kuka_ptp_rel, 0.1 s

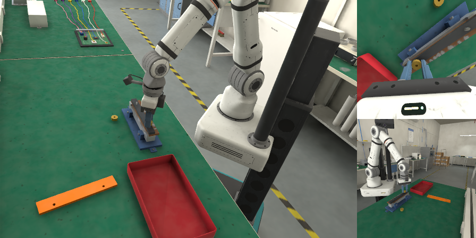R joints -55 18 123 0 38 -143, 302 344 82, 0 1 -100, 30 -95 0, 25. Torso joints 411. Base. Camera -50 1059 689, 26 -77 -59, -89 -42 15

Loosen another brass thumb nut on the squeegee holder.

PTP_REL {A1 0.05, A2 0.04, A3 -0.07, A4 0.19, A5 0.11, A6 -6.37}
GRIP(34.6)
